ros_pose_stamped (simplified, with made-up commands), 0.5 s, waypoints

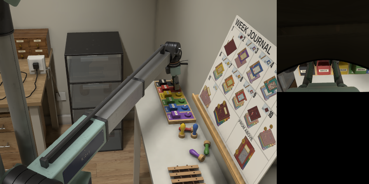R 429 965 894, 17 5 -98, 27 -96 0, 30. Base. Camera 402 -551 1788, -10 84 -53, 99 14 3
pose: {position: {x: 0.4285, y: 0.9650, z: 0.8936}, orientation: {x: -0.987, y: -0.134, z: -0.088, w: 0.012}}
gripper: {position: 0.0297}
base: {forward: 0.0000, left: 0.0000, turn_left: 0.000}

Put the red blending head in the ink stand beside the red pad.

pose: {position: {x: 0.4284, y: 0.9651, z: 0.8880}, orientation: {x: -0.987, y: -0.134, z: -0.087, w: 0.013}}
gripper: {position: 0.0419}
base: {forward: -0.0002, left: -0.0001, turn_left: 0.000}
